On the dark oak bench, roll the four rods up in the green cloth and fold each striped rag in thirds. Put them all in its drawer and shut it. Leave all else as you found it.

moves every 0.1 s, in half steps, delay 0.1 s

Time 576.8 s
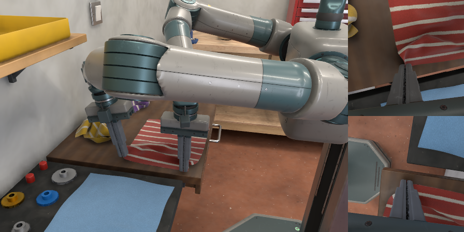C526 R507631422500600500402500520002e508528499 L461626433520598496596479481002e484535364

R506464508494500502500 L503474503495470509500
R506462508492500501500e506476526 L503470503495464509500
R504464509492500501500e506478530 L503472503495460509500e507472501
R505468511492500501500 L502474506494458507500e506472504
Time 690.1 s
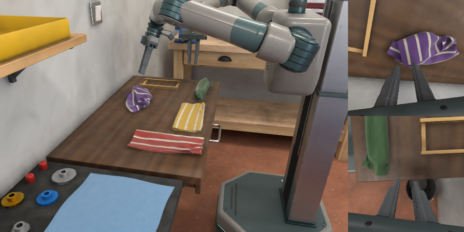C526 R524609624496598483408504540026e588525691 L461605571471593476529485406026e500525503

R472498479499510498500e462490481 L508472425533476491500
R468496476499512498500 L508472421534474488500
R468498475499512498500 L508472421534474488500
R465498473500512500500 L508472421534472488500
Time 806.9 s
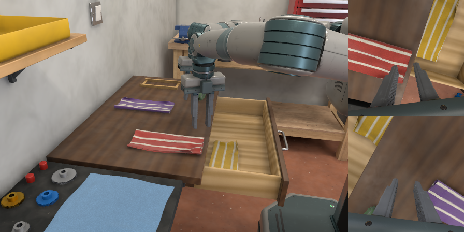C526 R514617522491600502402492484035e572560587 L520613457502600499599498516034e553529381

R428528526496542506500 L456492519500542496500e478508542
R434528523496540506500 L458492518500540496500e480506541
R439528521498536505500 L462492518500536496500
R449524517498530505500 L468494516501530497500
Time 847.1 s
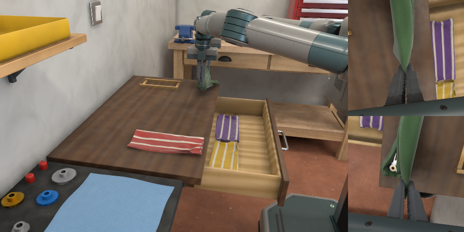C526 R543614611500600500402500521007e622559640 L531614556500600500598500478004e551535474

R511476495 L510476494e504486498
R513486495 L514486492e502490499
R518492490 L517492489e500492494
R523494484 L523494482e495492489
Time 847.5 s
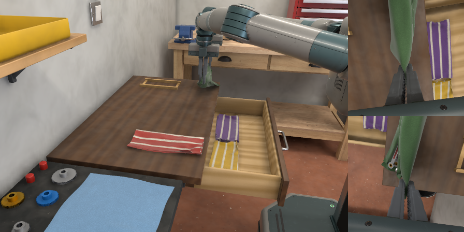C526 R545611610500600500402500521007e623558641 L532611555500600500598500479004e551533473

R529496477 L529496475
R535496470 L534496468
R542498465 L541498463
R546498459 L548498458
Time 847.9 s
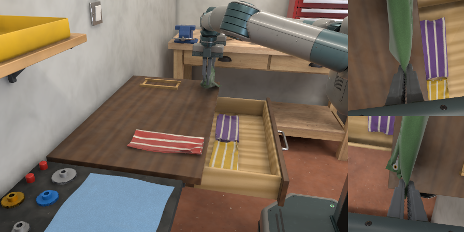C526 R550611606500600500402500521007e625558642 L537611551500600500598500478004e549530468

R550498455500500500500 L550498453
R553498450e516496508 L554498449e490480456
R558498447 L556498446
R559498445 L559498445
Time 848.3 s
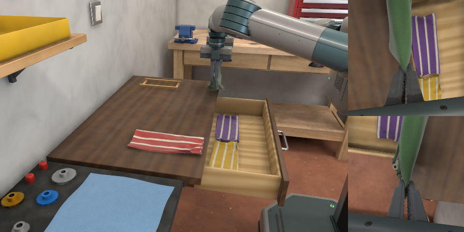C526 R557611600500600500402500521007e628558643 L545611545499600500598501478004e548528462

R561500444 L562498441
R562500441 L562498441
R562500441 L562500441
R560500442 L562500441e496482460
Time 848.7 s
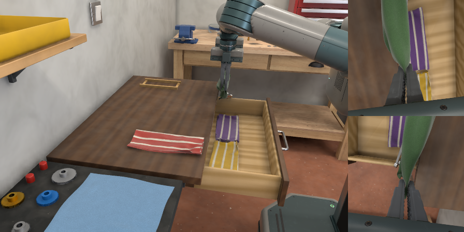C526 R568611590500600500402499521007e631558644 L556612534499600500598501479004e546523452

R560500442 L560502442e498482464
R559502445 L557500444
R556502446 L556502446
R551502450 L551502450
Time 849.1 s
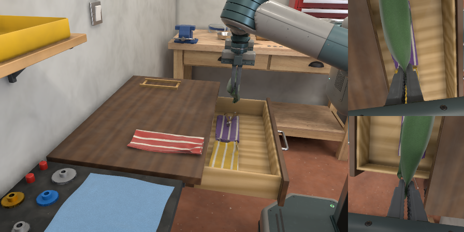C526 R576612582499600500402499521007e631558645 L564612526499600500598501478004e546521448

R546502455 L548502454
R541502459 L543502458
R539502464 L538502462
R533502469 L531504470
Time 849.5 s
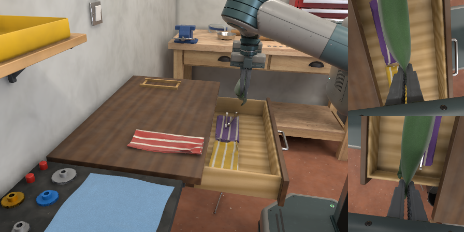C526 R584613574500600500402500521007e630559644 L572613519500600500598500479004e546519442

R525504477 L525504477
R518508481 L518508481e500498496
R513514486 L514514487
R512524488e500508500 L512526488
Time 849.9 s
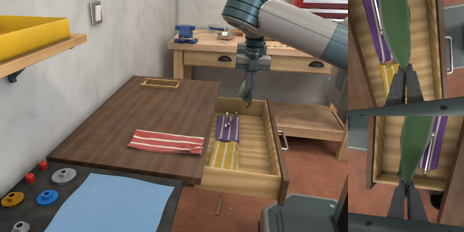C526 R588614571500600500402500521007e629559643 L576614516500600500598500478004e546518441

R511536491 L511536491
R511546491 L511546489
R510554492 L510554492
R510560492 L510560492
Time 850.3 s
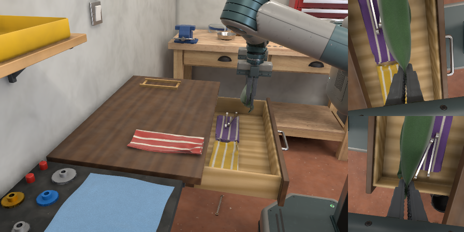C526 R589621570500600500402500521007e629562643 L577621514500600500598500479004e545522443

R508562492 L508564492
R508564492 L508566492
R508562492 L508564492
R506558493 L506560493
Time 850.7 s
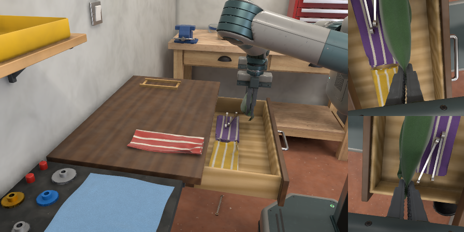C526 R590632569500600500402500521007e630569643 L578632513500600499598500478004e543530445

R506554493 L506554493e494536511
R505544496 L505544496
R505534496 L505534496
R503520497 L503520497
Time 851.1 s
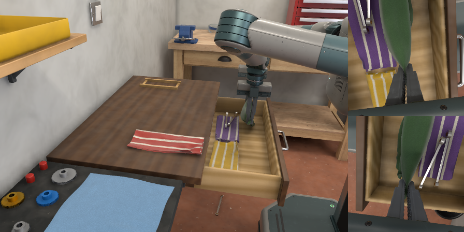C526 R591641568500600500402500521007e631573643 L579641513500600499598500478004e542535447

hold
hold
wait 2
R502494499 L502494499
R502488499 L499488498
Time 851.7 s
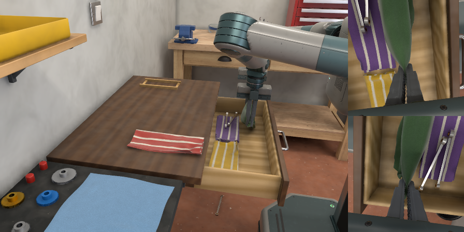C526 R591642568500600500402500521007e631574643 L579642513500600500598500478004e542536447

R499480498e493484499 L499480498
R497476499 L497476499
R496470500 L497472499
R497466499 L497468499
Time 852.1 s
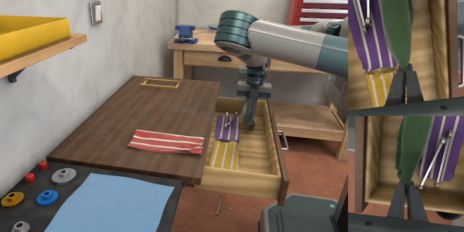C526 R591639568500600500402500521007e630571643 L579639513500600500598500478004e542534446

R496464500 L496464500
R495462498 L496462500
R495462498 L496462500
R495460498 L496462500
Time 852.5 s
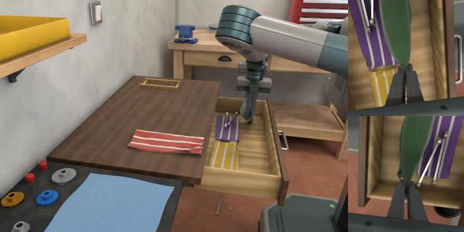C526 R590634568500600500402500521007e630569643 L578634513500600500598500478004e543531445

R496462500 L496462500
R497464499 L497464499
R496466500 L497466499e506476493
R497470499 L497470499
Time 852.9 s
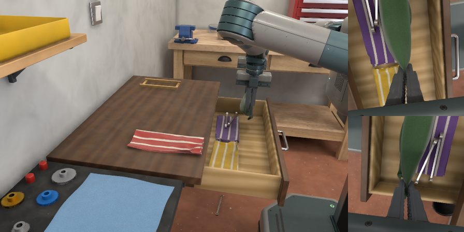C526 R589627569500600500402500521007e628566643 L577628513500600500598500478004e544526443

R497474499 L497474499
R499480498 L499480498
R499486498 L499486498
hold
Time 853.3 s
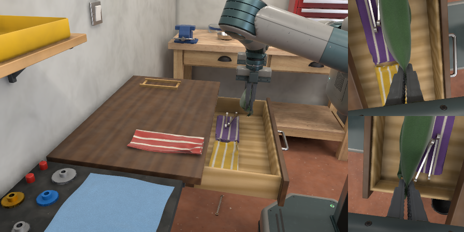C526 R588624569500600500402500521007e628564643 L576624513500600500598500478004e544524442

hold
hold
hold
R498486496 L498488496
R498472494 L497474493
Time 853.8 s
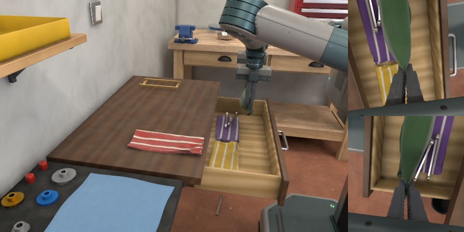C526 R588623569500600500402500521007e628564643 L576623513500600500598500478004e544523442

R494456492 L492456490
R491444489 L491444489
R487434486 L488434488
R485426485e470458486 L486428487e509480479
